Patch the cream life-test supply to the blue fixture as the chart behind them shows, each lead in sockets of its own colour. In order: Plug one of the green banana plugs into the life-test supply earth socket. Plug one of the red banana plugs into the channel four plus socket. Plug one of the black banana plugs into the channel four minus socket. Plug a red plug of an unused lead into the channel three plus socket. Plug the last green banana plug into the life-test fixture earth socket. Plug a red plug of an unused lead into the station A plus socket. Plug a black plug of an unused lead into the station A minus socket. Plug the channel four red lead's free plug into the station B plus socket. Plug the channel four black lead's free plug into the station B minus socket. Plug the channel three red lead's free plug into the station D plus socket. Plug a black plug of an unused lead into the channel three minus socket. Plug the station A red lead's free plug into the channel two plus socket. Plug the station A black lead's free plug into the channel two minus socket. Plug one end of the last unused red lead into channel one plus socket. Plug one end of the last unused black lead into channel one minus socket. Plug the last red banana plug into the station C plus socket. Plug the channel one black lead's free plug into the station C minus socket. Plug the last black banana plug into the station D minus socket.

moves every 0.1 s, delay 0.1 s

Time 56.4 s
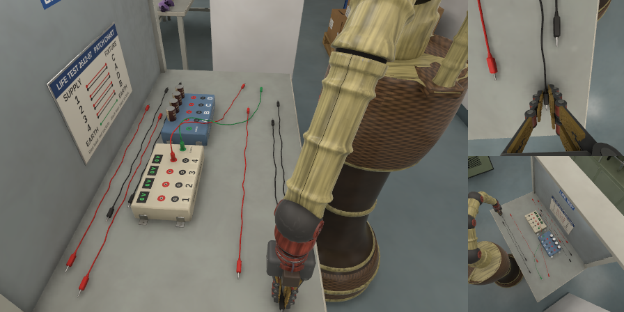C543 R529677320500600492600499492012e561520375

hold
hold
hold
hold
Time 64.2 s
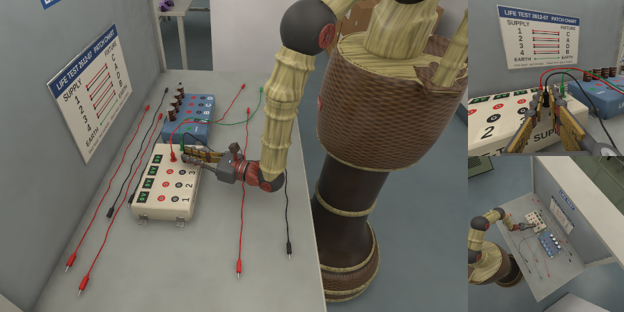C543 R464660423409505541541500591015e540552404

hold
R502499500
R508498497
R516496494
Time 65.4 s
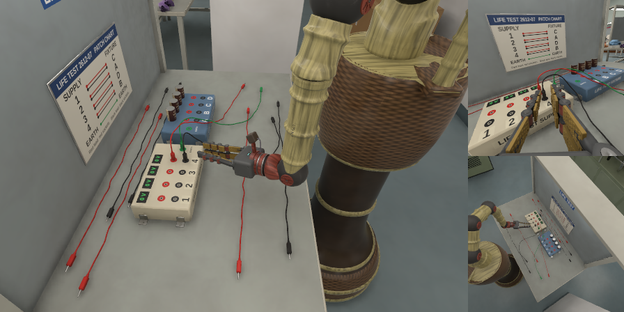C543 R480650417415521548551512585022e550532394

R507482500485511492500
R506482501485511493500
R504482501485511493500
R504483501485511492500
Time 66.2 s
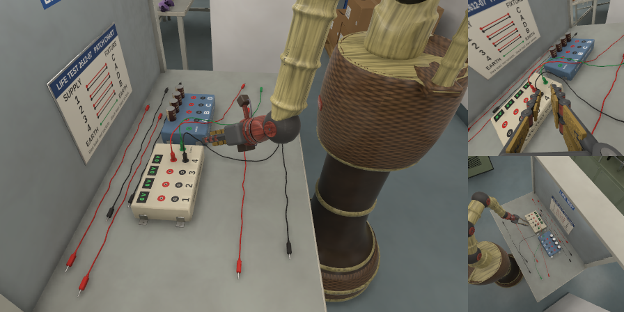C543 R484637417440560552577529556022e552496404

R500484503485511492500
R498483503485510493500
R498483504485510493500
R497483504486510492500
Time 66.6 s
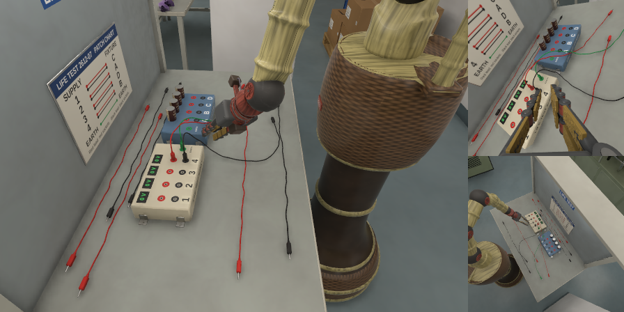C543 R484631418454576546588530538022e552483413

R496484504486510492500
R495485504485510493500
R494485504485511493500
R493484505485511492500
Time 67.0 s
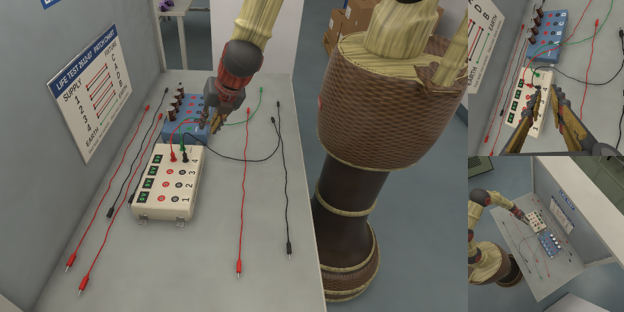C543 R482625419468588535594526522022e550473423

R493485505486510492500
R492485506486510493500
R491486506486510493500
R490486506486509493500
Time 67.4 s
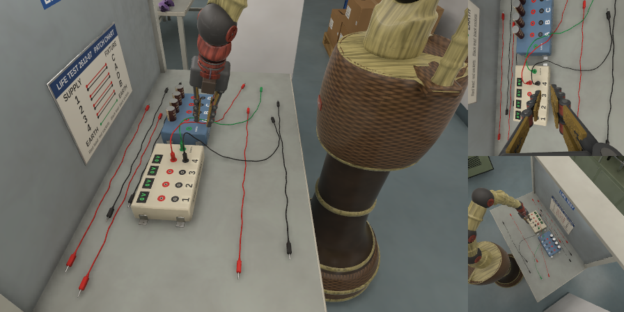C543 R478619421483597518598517500022e547466432

R491488506487508493500
R491488505489507494500
R493490504491506495500
R494491503492505497500
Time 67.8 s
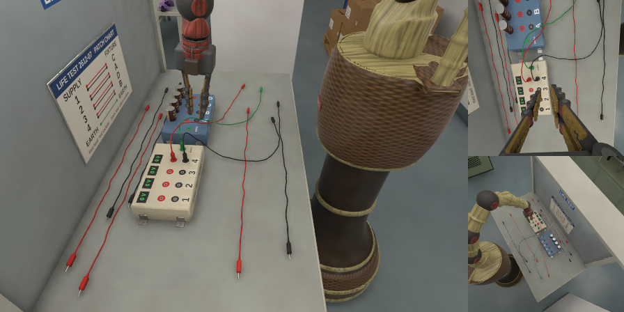C543 R474614422493600502599508487022e544464440

R496493504494504497500
R496494503496503498500
hold
R500498501
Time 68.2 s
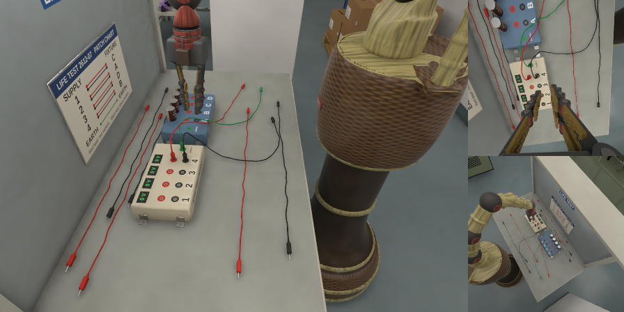C543 R471611424498600492598500479022e542464444

hold
hold
B500502501
B502510503
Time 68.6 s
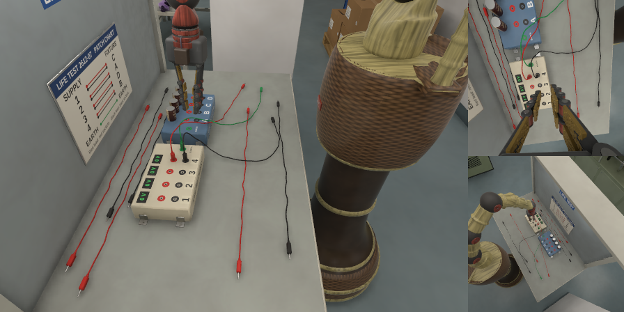C543 R471611424498600492598500479022e542464444

B504520506
R500499497500500500500 B506531508
B507541511
R501499497 B509550514
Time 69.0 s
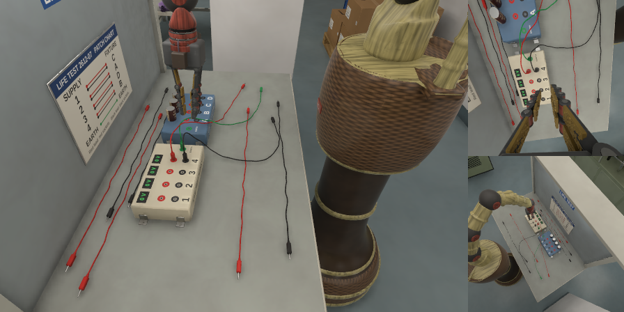C543 R470611418498600491598500480022e540465436

B510557516
B511562518
B511565519
B511566519
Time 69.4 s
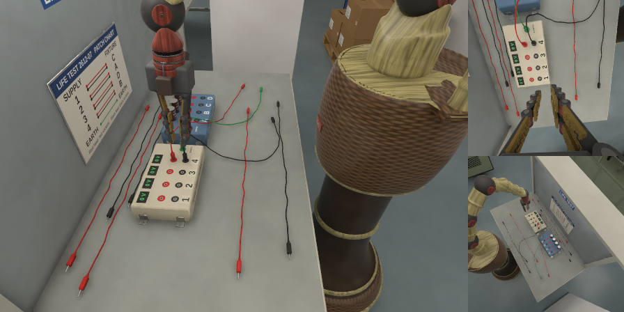C543 R466611389498600491599500484022e536464409

B511566518
B511564518
B510560517
B509553515
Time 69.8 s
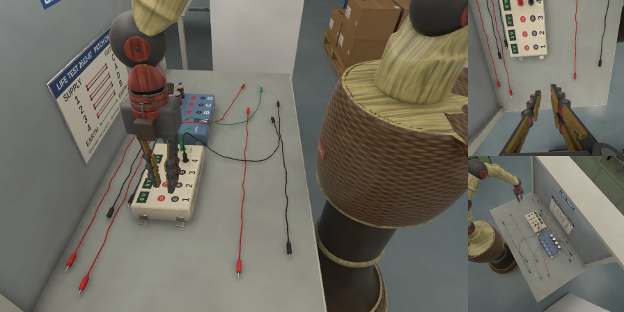C543 R464611348499600491600500490022e532464377

B508545513
B506536510
B505527507
B503516504
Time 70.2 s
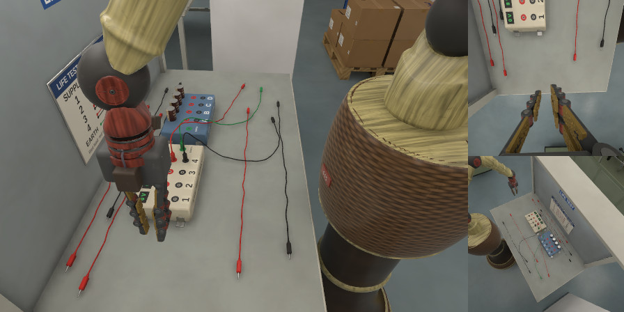C543 R464611323499600492600500494022e531464355

hold
hold
hold
hold
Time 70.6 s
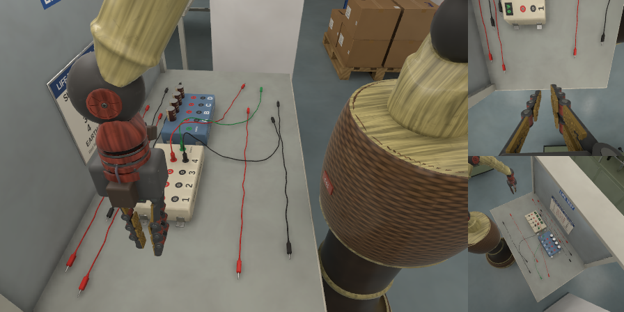C543 R464611318499600491600500495022e531464350

hold
hold
hold
hold
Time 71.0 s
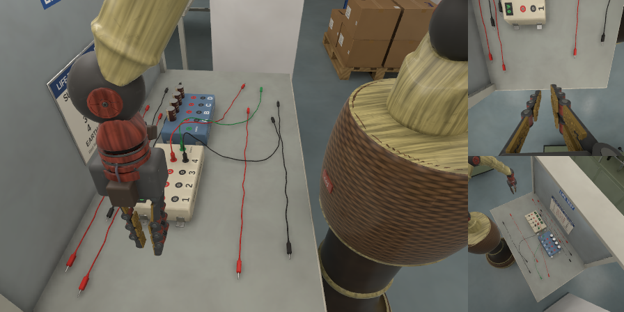C543 R464611318499600491600500495022e531464350

hold
R493500502
R484502503
R474505504
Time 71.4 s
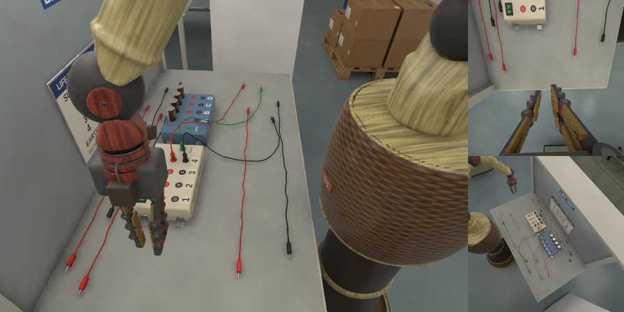C543 R464611318499600491600500495022e530465350

R466507505
R458511506
R452514507
R450518507
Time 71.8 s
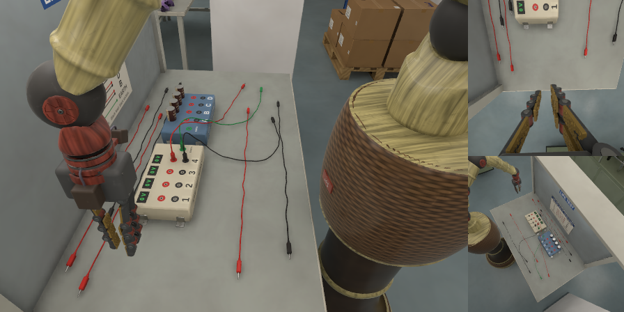C543 R449615320500600491600500495022e521473350

R452522507
R454526506
R457531506
R462536505
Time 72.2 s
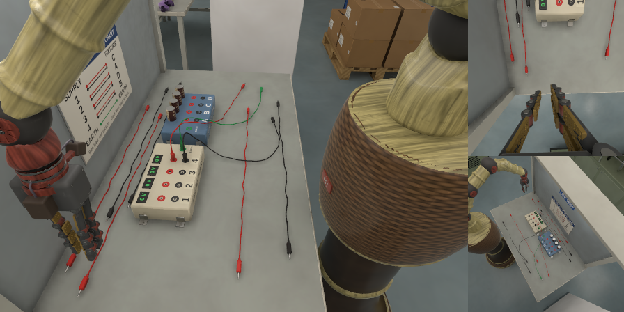C543 R430623322501600491600499495022e508491351

R467540505
R473544505
R479545504
R487543502
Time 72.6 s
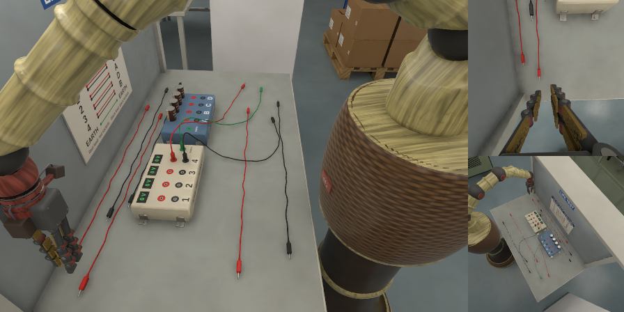C543 R413642324501600491600499495022e498514351

R493537501
R498532501
R500526501
R500519501
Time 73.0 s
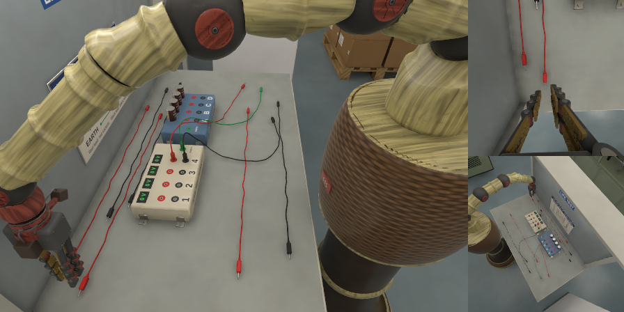C543 R408657324500600491600499495022e495532351

R500512501
R501505501
R502500501
hold
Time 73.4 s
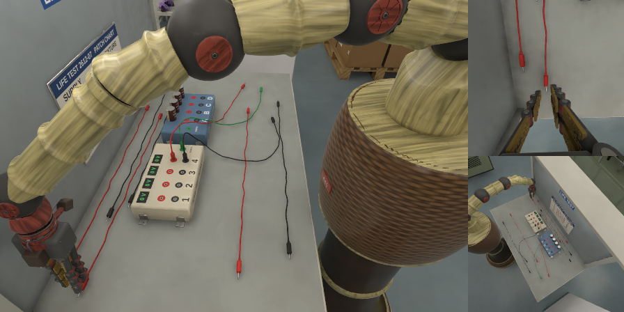C543 R408666324500600491600500495022e494538351

hold
hold
hold
hold
R502503508
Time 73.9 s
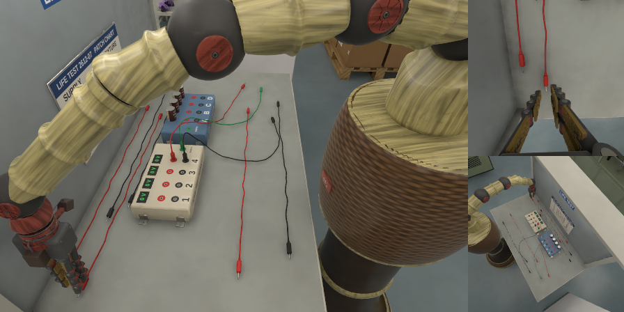C543 R408666324499600491600500495022e494538351

R503508515500501500500
R504513518
R502515515500502500500
R502516510
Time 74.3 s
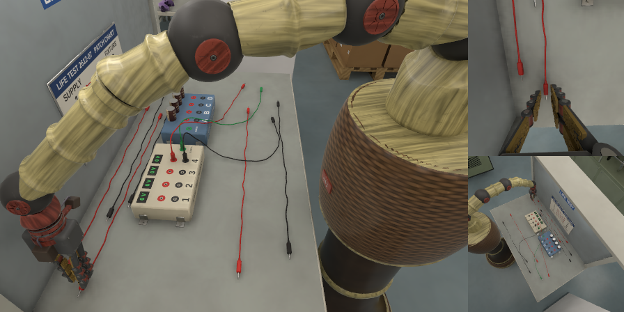C543 R408670329500600491600500494022e494540354

R502515505500501500500
R502510502
R502506501
hold
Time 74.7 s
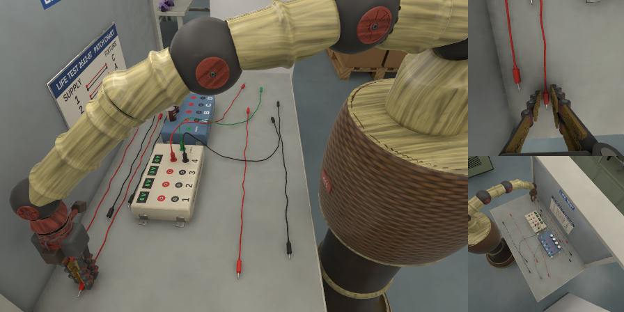C543 R408676331500600491600499492022e494546355

R502502501
hold
hold
hold
